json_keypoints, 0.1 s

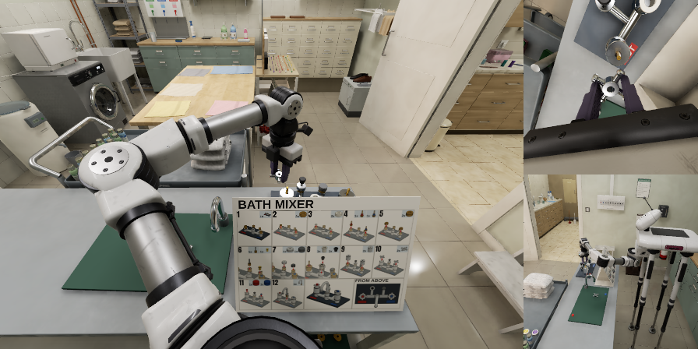R 721 -55 1047, -2 1 -100, -73 -69 1, 31. Base. Camera 254 0 1462, 75 0 -66, 0 -100 0
{"arm": {"points": [723.0, -56.4, 1166.9, 739.5, -37.9, 1046.8, 702.6, -72.8, 1047.1]}, "base": [0.0, 0.0, 0.000]}

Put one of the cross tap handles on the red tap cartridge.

{"arm": {"points": [723.5, -83.9, 1140.9, 736.9, -69.3, 1020.8, 707.0, -97.3, 1021.0]}, "base": [0.1, 0.1, 0.000]}
